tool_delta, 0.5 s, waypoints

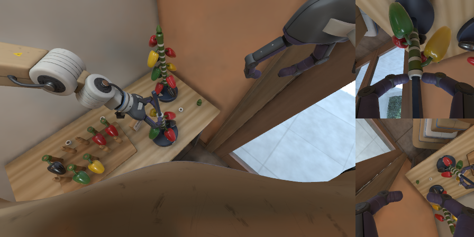R 185 198 197, -1 99 16, -100 0 -10, 39, tips 0 -28 130, 0 28 130. L -66 442 237, 57 80 16, -24 -2 97, 20, tips 0 19 130, 0 -17 130. Base. Camera 1436, 0 89 45, 100 0 0

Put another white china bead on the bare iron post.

R500500500500500500501i500500500 L500500500500500500514t500509500i500491500 B500500500
